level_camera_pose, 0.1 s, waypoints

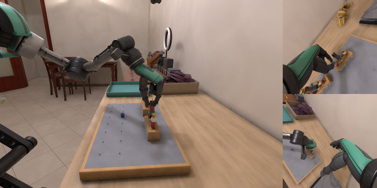R -19 -107 363, 0 100 0, 86 0 50, 96, tips 15 -12 123, 21 106 124, 4 106 125, -13 107 122, -28 104 102. L 37 192 477, 1 100 0, -96 1 27, 2, tips 15 -34 124, 16 -57 125, 7 -45 63, -10 -43 56, -22 -41 51. Camera 319, 0 32 95, 100 -1 0
R495473341500600500586500550096t500500500i500500500m500500500r500500500l500500500 L509548369501600500404501527002t500500500i500500500m500500500r500500500l500500500

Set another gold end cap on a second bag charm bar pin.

R495473341500600500587500550096 L509550369501600500404501527000t501492497i501508497r500501500l501501501
